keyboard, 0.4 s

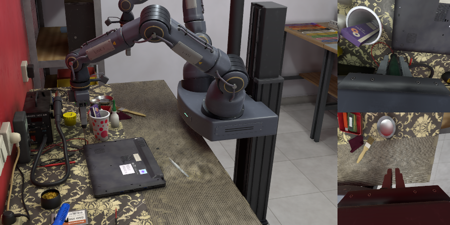R -186 514 1837, 0 100 0, -24 0 97, 8. L -306 622 1327, 0 100 0, 30 0 -95, 26. Base. Camera 747, 0 41 91, 100 -1 0

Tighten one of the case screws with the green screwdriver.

L> r4 q29 x26
